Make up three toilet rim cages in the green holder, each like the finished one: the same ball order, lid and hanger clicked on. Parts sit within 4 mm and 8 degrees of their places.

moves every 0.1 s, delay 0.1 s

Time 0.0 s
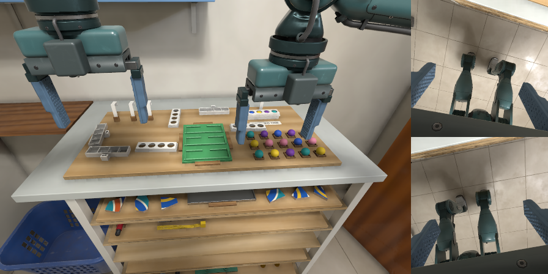C535 R533551323500600500599500511110e603508297 L464541318500600499599500512110e402500277

hold
B502498498
B506494493
B513489487
B519483480
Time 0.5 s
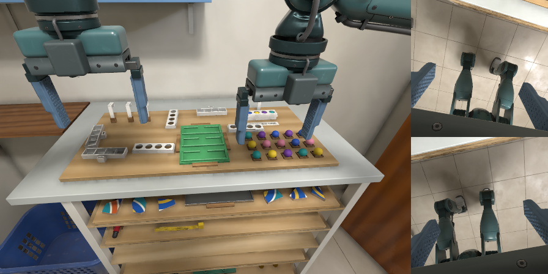C535 R533551323500600500599500511110e601508297 L464541318500600500599500512110e401500275

B525478474
B529473469
B533469465
B536466462
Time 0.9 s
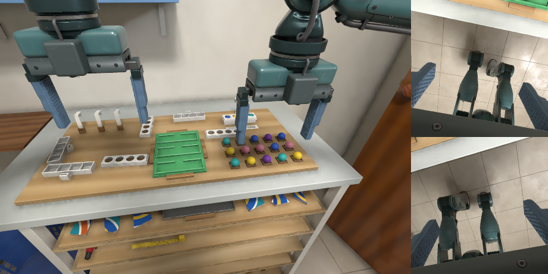C535 R533551323500600500599500511110e603508297 L464541318500600499599500512110e402500277

B538464459
B539463458
B539463457
B538464458
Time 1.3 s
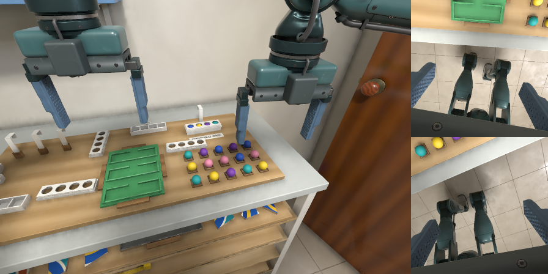C535 R533551323500600500599500511110e603508297 L464541318500600499599500512110e402500277

B536466461
B534468464
B530472468
B525477472
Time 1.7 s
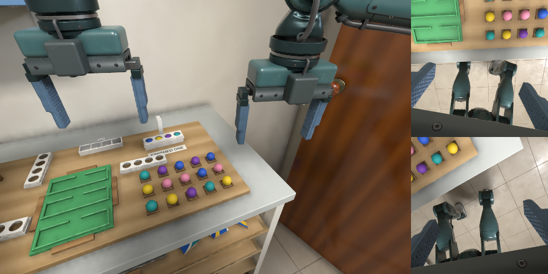C535 R533551323499600500599501511110e602508297 L464541318500600499599500512110e402500277

B519482478
B514487484
B508493492
hold
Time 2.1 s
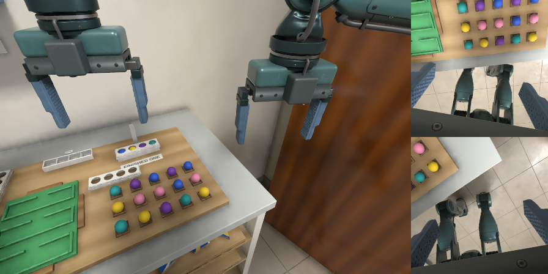C535 R533551323499600500599501511110e602508297 L464541318500600499599501512110e402500277

hold
hold
hold
hold
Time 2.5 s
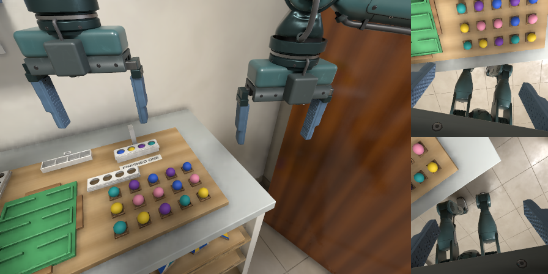C535 R533551323500600500599500511110e603508297 L464541318500600499599500512110e402500277

hold
hold
R506497497 L494497498500495500460
R515494493 L485495496500489500460
R527494487 L473497492500482500460
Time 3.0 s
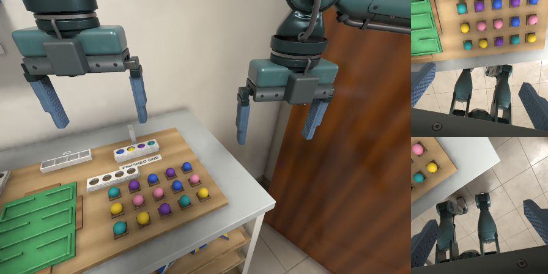C535 R535550322500600500599500511110e605509295 L462540318500600499599500517101e400499275

R537496482 L462502489500474500460
R541499480 L456505487500469500500e471507470
R541501481 L453507486500466500500e471509467
R531503485 L452509486500466500500e472514468
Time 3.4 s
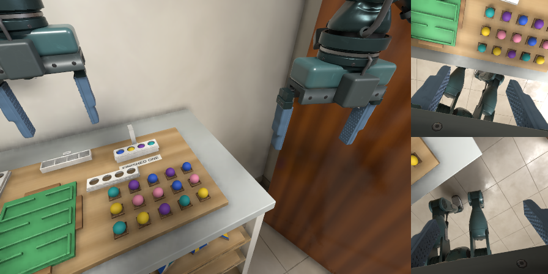C535 R551549315499600501599501511110e619516284 L445541313500600500583500555065e388503262

R519504491 L451510487500466500500e474518469
R509503496 L450511487499465500500e476520468
L452511486499466500500e479521469
L451512486500465501500e481524469
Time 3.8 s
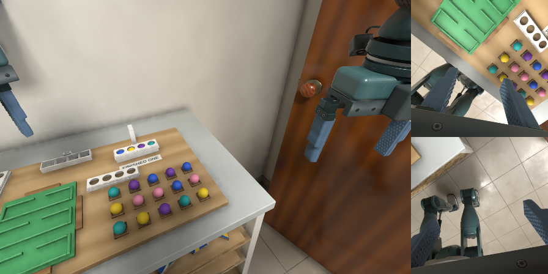C535 R558550311499600500599501511110e623519280 L423546307501600499544500590056e377512248

L451513487500466501500e484525471
L451514486500466501500
R500500500 L452514486500466500500
L452515486499465500500
